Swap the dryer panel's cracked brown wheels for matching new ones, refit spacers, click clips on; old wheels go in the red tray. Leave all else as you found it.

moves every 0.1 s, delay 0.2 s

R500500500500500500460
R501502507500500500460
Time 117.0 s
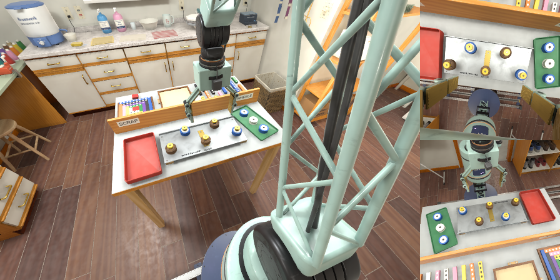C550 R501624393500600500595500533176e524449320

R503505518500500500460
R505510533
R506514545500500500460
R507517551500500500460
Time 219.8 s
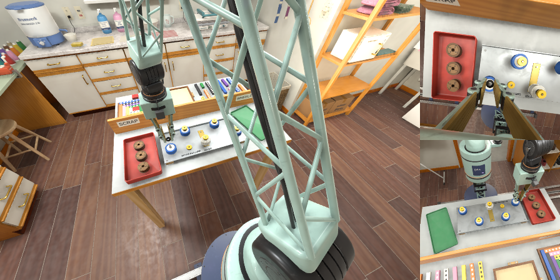C550 R447650383500600501595500532022e487465333

hold
hold
hold
R500507500
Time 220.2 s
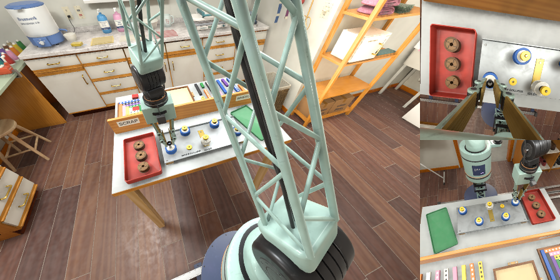C550 R448653380500600500595500532022e485466334

R500514500
R500516500
R500512500
hold
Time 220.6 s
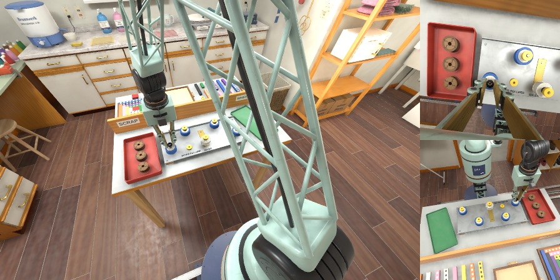C550 R448656380500600499595500532022e484468336

R500502500
hold
hold
R500503500
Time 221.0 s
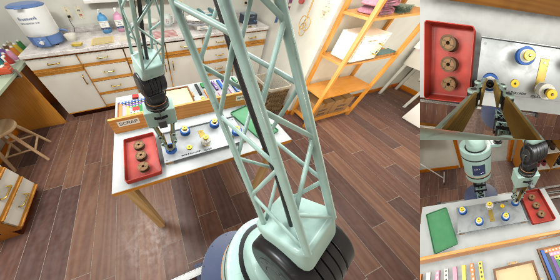C550 R448658381500600500595500532022e482470338

R500505500500500500513
R500505500
hold
hold
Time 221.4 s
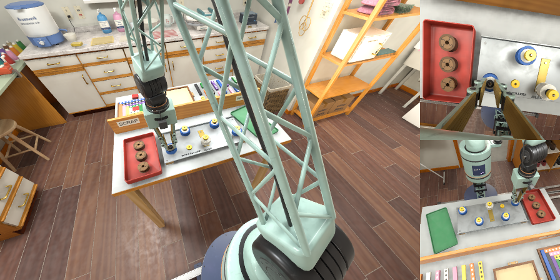C550 R448660380500600500595500532030e482470338

hold
hold
R500490500
R503480501500500500511
R518475506
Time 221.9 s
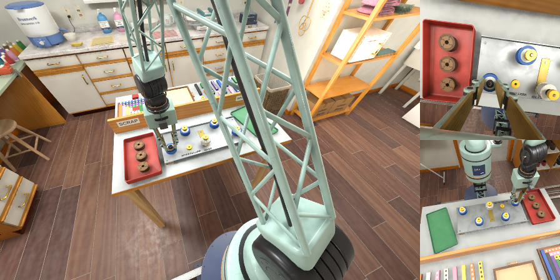C550 R448660380500600500595500532036e482470338

R535481512
R546495516
R546507516500500500500
R535521513
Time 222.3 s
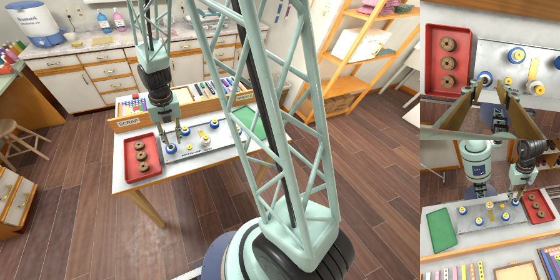C550 R455652383500600500595500532047e490465335

R522527507
R509526503
R504519501
R501509500
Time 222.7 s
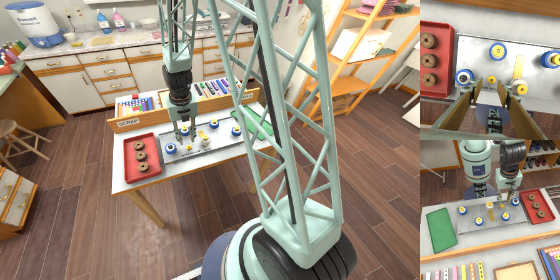C550 R470658388498600499595502532047e497467343

hold
hold
hold
R500510500
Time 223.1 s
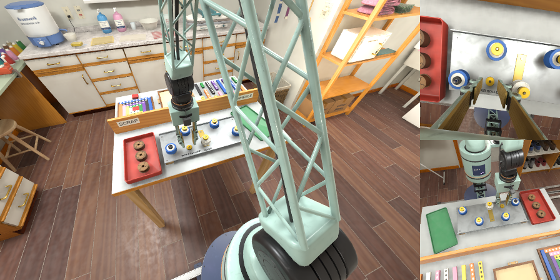C550 R471663388500600500595500532047e495470347

R500519500
R500522500
R500515500
R500507500
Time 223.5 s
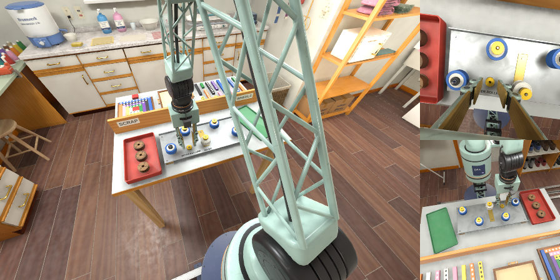C550 R471667388500600500595500532047e493473350

hold
hold
R500501500500500500472
hold
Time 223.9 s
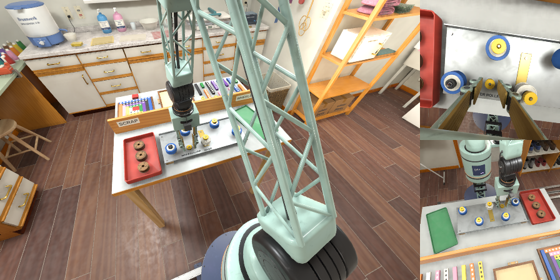C550 R471671388500600500595500532047e491476353

hold
hold
hold
hold
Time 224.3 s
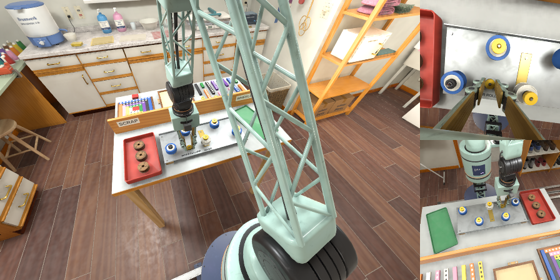C550 R471671388500600500595500532030e491476353

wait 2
R499488500
R498475500
R493458497
R486453495
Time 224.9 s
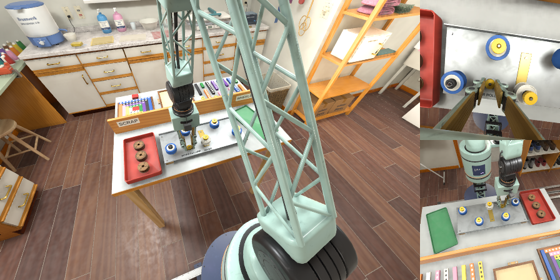C550 R471670388500600500595500532029e492475351

R473459490
R461474487
R457491486
R462501486
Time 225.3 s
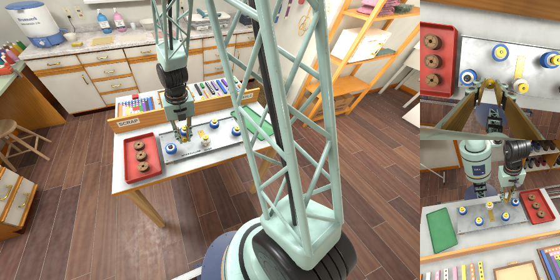C549 R465652386500600501595500532029e495464337

R474509491
R485511494
R494508498
hold
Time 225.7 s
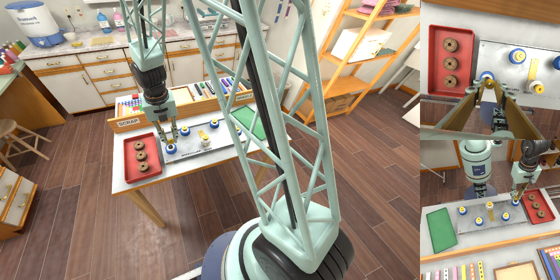C550 R450651381502600501595498532029e487465333

hold
R501506500
R500513500
R500517500
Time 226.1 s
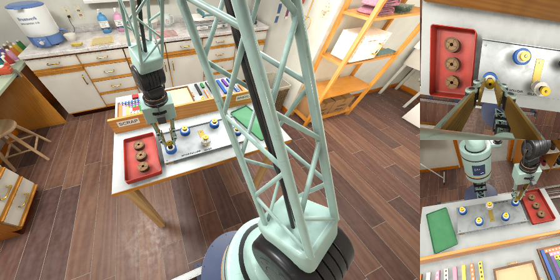C550 R448653380500600500595500532029e485466334

R500515499
R500513500
R500514500
R500515500
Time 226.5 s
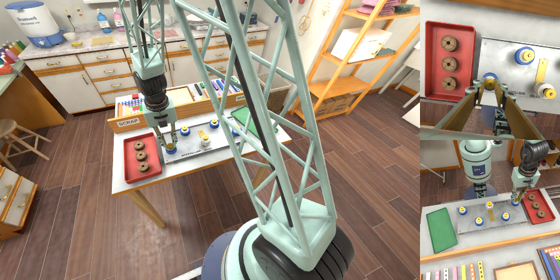C550 R448658380500600500595500532030e483469337

hold
hold
hold
R500504500
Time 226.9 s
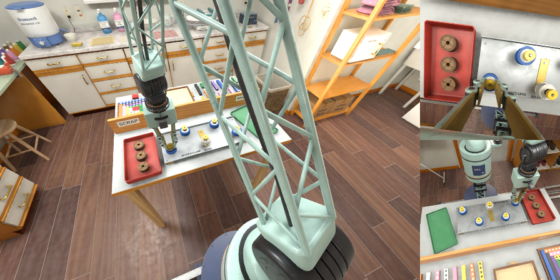C549 R448659381500600500595500532030e482470338

R500499500
R500498500
hold
hold
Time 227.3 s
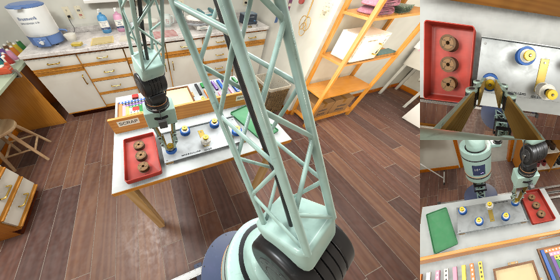C550 R448659380500600500595500532029e483470338

R500498500500500500511
hold
hold
hold
R500496500
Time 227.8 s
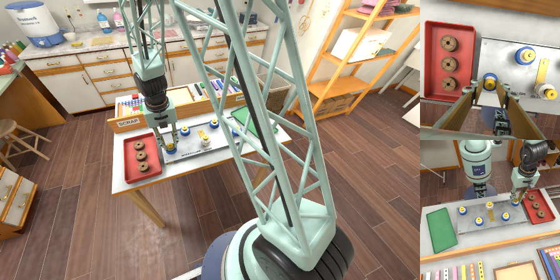C550 R448658381500600500595500532040e483469337

R500489500
R500477499500500500540
R501464499500500500540
R501454497500500500540
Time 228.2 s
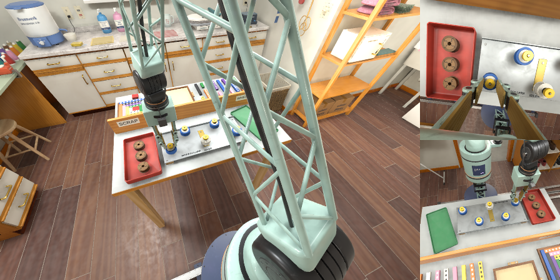C550 R448656381500600500595500532040e484468336

R502451495500500500540
R503458490499500499540
R506471483499500499540
R506486481499500500540
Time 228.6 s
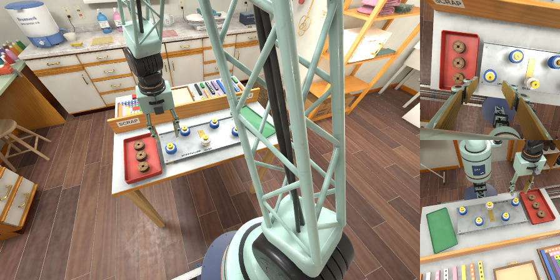C550 R449639379499600501595500532076e493459324

R506495483499500500540
R505500489499500499540
R502501495499500499540
R500500498499500500540
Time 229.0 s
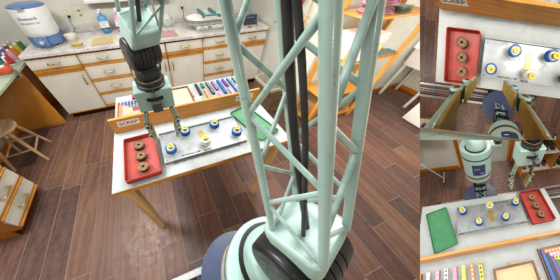C550 R451631372499600501595500532080e498453316

R500500500499500500540
R500500500500500500540
R500500501500500500540
R500500500500500500540
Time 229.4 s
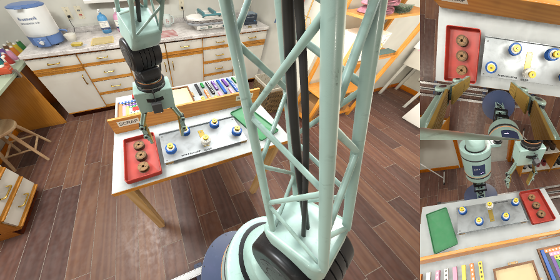C550 R452631371500600500595500532120e498453315

R500500500500500500540
R500500500500500500540
R500500500500500500536
hold
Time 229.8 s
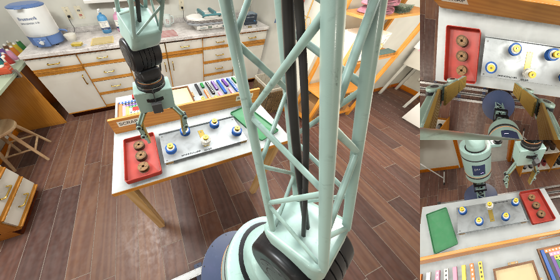C550 R452631371500600500595500532147e498453315

hold
hold
hold
hold
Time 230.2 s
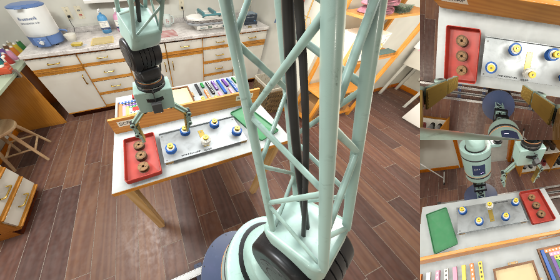C550 R452631371500600500595500532176e498453315

hold
hold
hold
hold
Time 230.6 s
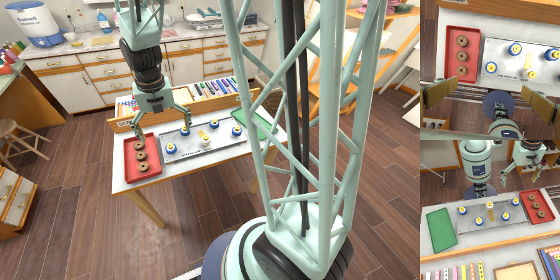C550 R452631371500600500595500532176e498453315

hold
hold
hold
hold
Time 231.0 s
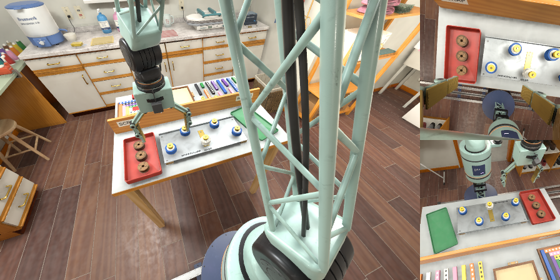C550 R452631371500600500595500532176e498453315

done
